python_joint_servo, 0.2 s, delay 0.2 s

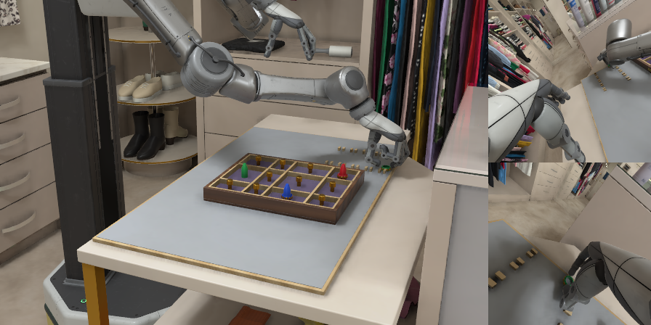R joints 38 15 -41 59 8 -54 52, 762 -153 20, 0 0 -100, 100 -9 0, 11, tips 17 31 122, 18 70 124, 7 47 80, -11 43 71. L joints 33 35 -58 141 12 -110 76, 476 107 242, 0 0 -100, -100 0 0, 104, tips 9 10 133, 25 -112 135, 6 -113 135, -11 -113 131. Torso joints 785. Base. Camera 701 -1606 563, -19 92 -35, 98 20 0
right.servo_j([0.666, 0.255, -0.720, 1.033, 0.138, -0.950, 0.899])
right.gripper.move(0.011)
right.move_thumb(0.017, 0.031, 0.122)
right.move_index(0.018, 0.070, 0.124)
right.move_middle(0.007, 0.047, 0.080)
right.move_ring(-0.011, 0.043, 0.071)
left.servo_j([0.574, 0.617, -1.021, 2.455, 0.209, -1.917, 1.335])
left.gripper.move(0.104)
left.move_thumb(0.009, 0.010, 0.133)
left.move_index(0.025, -0.112, 0.135)
left.move_middle(0.006, -0.113, 0.135)
left.move_ring(-0.011, -0.113, 0.131)
torso.move(0.785)
base.move(0.000, 0.000, 0.000)

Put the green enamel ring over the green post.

right.servo_j([0.664, 0.255, -0.721, 1.033, 0.135, -0.948, 0.902])
right.gripper.move(0.006)
right.move_thumb(0.017, 0.035, 0.122)
right.move_index(0.018, 0.065, 0.124)
